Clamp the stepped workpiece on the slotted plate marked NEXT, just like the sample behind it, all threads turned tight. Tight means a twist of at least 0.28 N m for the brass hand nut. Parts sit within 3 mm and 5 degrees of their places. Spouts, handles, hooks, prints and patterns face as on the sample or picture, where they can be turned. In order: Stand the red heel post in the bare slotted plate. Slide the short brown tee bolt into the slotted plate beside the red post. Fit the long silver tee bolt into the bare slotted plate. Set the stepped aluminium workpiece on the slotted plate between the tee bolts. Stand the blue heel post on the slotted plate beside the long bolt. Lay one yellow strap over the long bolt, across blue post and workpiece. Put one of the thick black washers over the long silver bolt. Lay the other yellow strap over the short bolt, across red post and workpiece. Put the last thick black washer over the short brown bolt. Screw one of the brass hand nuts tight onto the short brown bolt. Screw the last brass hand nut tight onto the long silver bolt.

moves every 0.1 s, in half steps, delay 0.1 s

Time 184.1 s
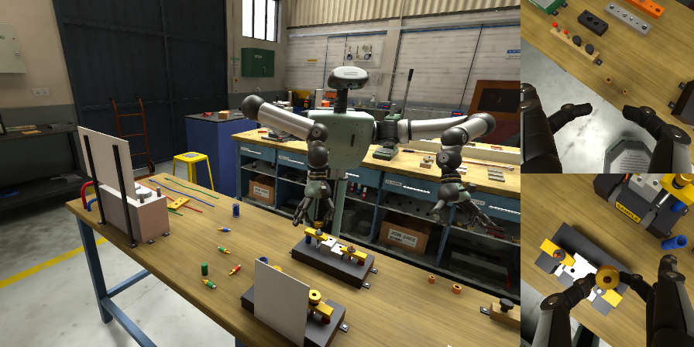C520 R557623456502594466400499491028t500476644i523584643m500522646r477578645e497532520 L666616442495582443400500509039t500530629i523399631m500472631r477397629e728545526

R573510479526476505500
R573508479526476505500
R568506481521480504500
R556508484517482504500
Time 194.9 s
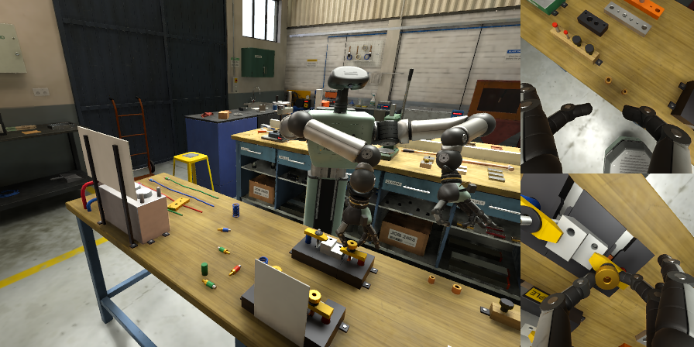C520 R583637447500600501600500502030t500475645i523579645m500523646r477581644e540544504 L666616442495582443400500509039t500530629i523399631m500472631r477397629e728545526

R497500503500608500500t500509498i500499500e504508498
R497500503500606500500e506504500
R499498503500606500500r500499500e507498501
R499500503500606500500m500487496e506504500
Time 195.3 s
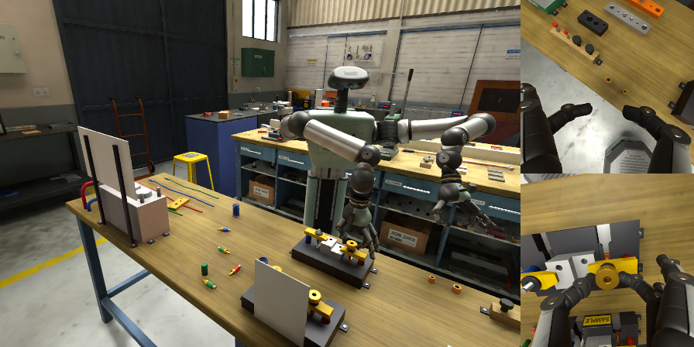C520 R583637447500600501570501429030t500475645i523578645m500523646r477578645e540544503 L666616442495582443400500509039t500530629i523399631m500472631r477397629e728545526

R497500503500608500500e504506498
R497500503500606500500t500507498m500488497
R497500503500606500500m500489497
R497500503500600500500
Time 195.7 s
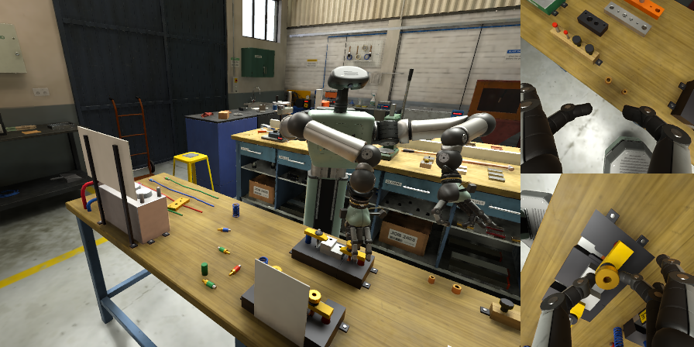C520 R583637446500600501497501400030t500475645i523578645m500523646r477578645e539545503 L666616442495582443400500509039t500530629i523399631m500472631r477397629e728545526

R497500503500564500500e504510498
Rt500506498m500490497
hold
hold
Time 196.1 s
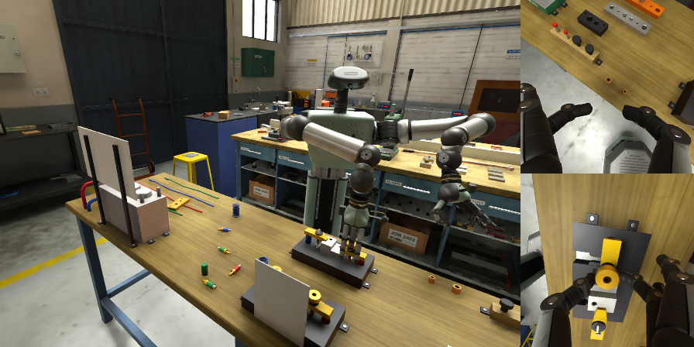C520 R583637447500600501459501409030t500475645i523578645m500523646r477578645e539547503 L666616442495582443400500509039t500530629i523399631m500472631r477397629e728545526

R497500503500498500500t500505499m500492498
R497500503500496500500t500502500m500497500
R497498503500496500500t500499500m500501500
R497498503500488500500
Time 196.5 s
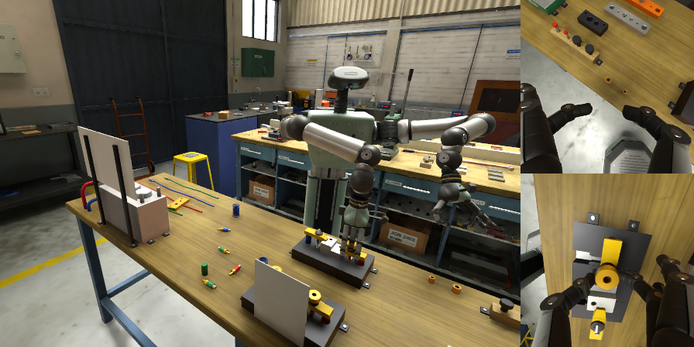C520 R583637447500600501461501408031t500475645i523578645m500524647r477578645e539547503 L666616442495582443400500509039t500530629i523399631m500472631r477397629e728545526

R499500503500452500500t500499500m500501500
R499498503499416498500t500499500m500501500
R499498503497398499500t500497500i500502499m500503500r500502499
R499498503498396501500t500495500i500509495m500505500r500509495
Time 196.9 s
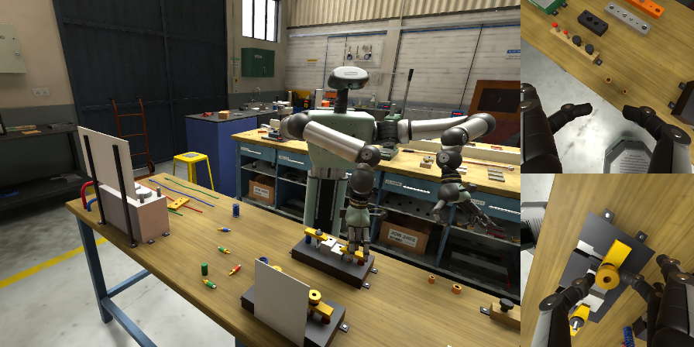C520 R583637447500600501504501400035t500473645i523578645m500526647r477578645e539546503 L666616442495582443400500509039t500530629i523399631m500472631r477397629e728545526

R499498503500394500500t500496500i500514493m500504500r500514493e518472508
R499498503500394500500i500518489m500502500r500518489
R499496503500394500500i500514491r500514490
R499498503500396500500i500510492r500510492
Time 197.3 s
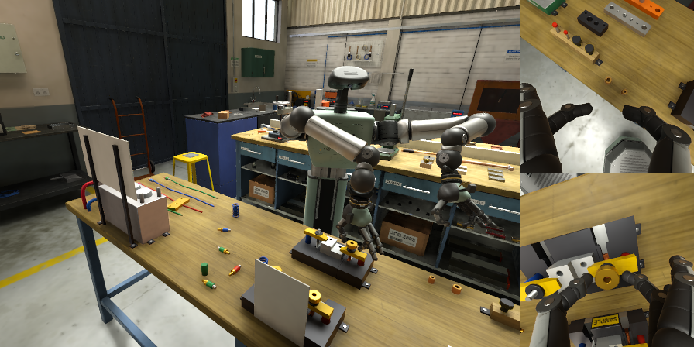C520 R583637447500600501575501434043t500469645i523594636m500530647r477594636e541540505 L666616442495582443400500509039t500530629i523399631m500472631r477397629e728545526

R498498501499394498500i500506495r500506495
R499498503499394498500i500504497e504500500
R497498503500396500500r500502498e501510497
R497500503500396500500i500501499
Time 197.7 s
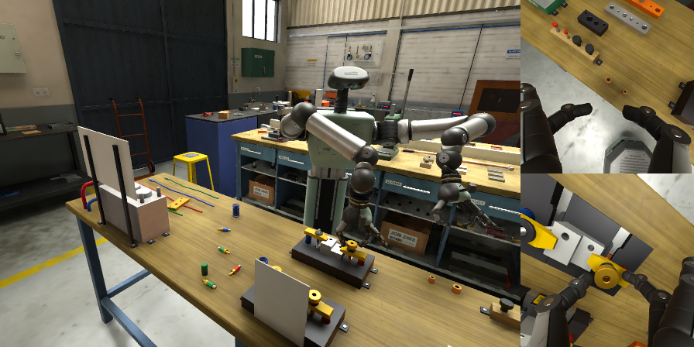C520 R583637447500600501600500509043t500469645i523602629m500530647r477601630e542536506 L666616442495582443400500509039t500530629i523399631m500472631r477397629e728545526

R499498503498394501500r500501499e508502499
R499496503498396501500e503508497
R497498503500396500500r500500501e506506498
R499498503500396500500e506504500
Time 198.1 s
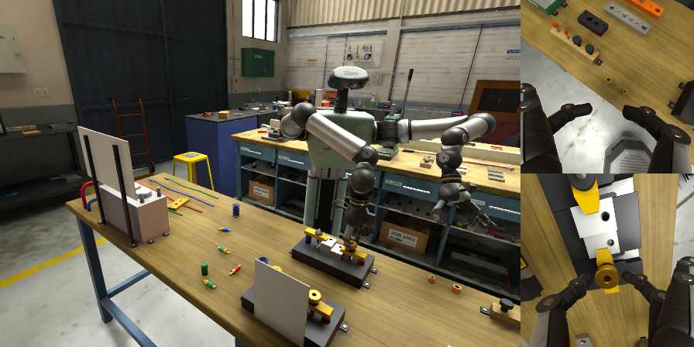C520 R583637447500600501563499577043t500469645i523599632m500530647r477602629e542536506 L666616442495582443400500509039t500530629i523399631m500472631r477397629e728545526

R499500503500394500500i500503498r500500501e506508498
R499498503500396500500e506506498
R497498503500394500500i500503497e506502500
R497498503500394500500r500501499e506504500
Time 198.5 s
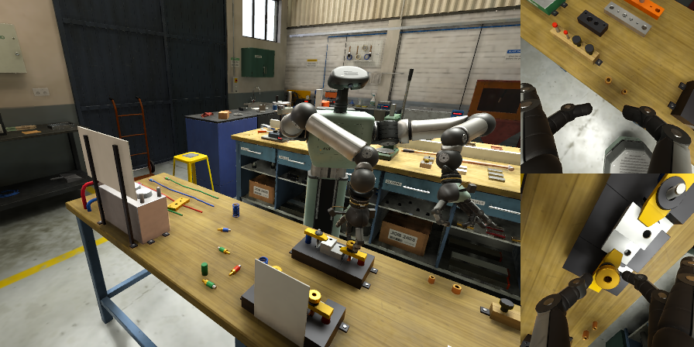C520 R583637447500600501488499599043t500469645i523601631m500530647r477601630e543536506 L666616442495582443400500509039t500530629i523399631m500472631r477397629e728545526

R499498503500394500500r500502498e502508499
R499498503500404500500t500502500m500498500r500502498
R499498503500438500500t500505500m500494500e506502500
R499498503498474501500t500505500
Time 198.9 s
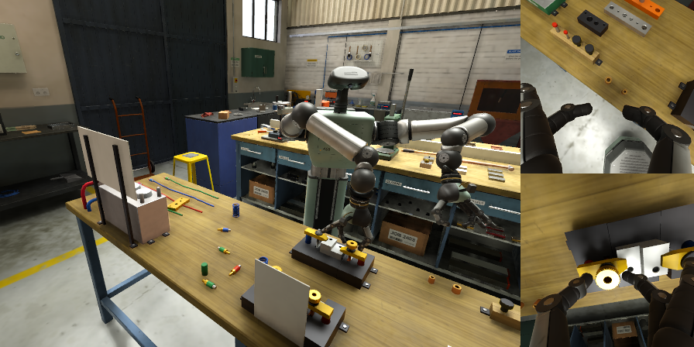C520 R583637447500600501424499565041t500470645i523602629m500529647r477601631e543536506 L666616442495582443400500509039t500530629i523399631m500472631r477397629e728545526

Rt500505500m500495500
R497498503499504498500t500503499i500499501m500494498r500502498
R497498503499542498500t500509497i500495504m500485495r500499501
R497500503500586500500t500514495i500494505m500477491r500496503
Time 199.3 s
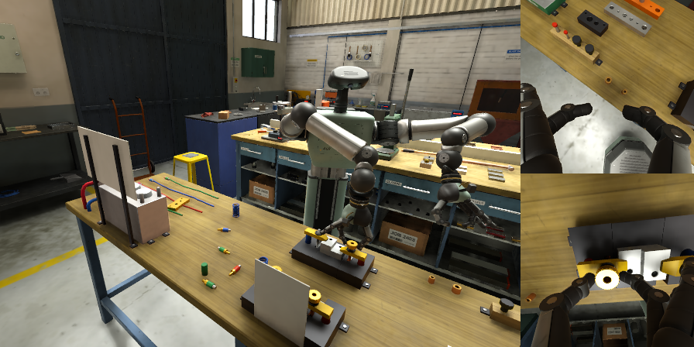C520 R583637447500600501424500565032t500474645i523602630m500524647r477600631e542536506 L666616442495582443400500509039t500530629i523399631m500472631r477397629e728545526

R497500503502606499500i500494505m500479492r500493505
R497498503500606500500t500515495i500494505m500479492r500493505
R497498503500606500500i500494505r500493505
R497498503500606500500i500493505r500493504e502520495
